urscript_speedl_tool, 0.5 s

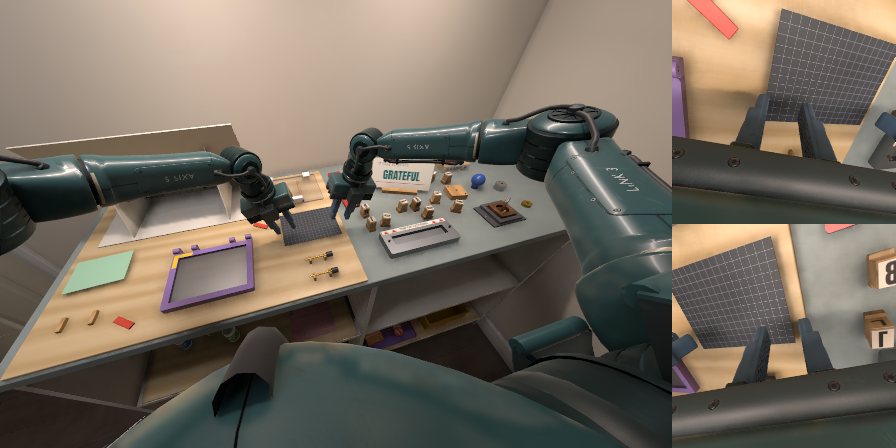R 12 422 454, -26 96 1, 93 25 27, 32. L -136 425 411, 22 96 15, 93 -26 26, 32. Base. Camera 1343, 0 71 70, 100 0 0

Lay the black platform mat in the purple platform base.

speedl(in_tool([0.000, -0.010, 0.034, 0.00, 0.00, 0.00]), a=5) # right
rq_move(182) # right
speedl(in_tool([-0.002, -0.010, 0.026, 0.00, 0.00, -0.02]), a=5) # left
rq_move(180) # left
set_base([0.000, 0.000, 0.000])
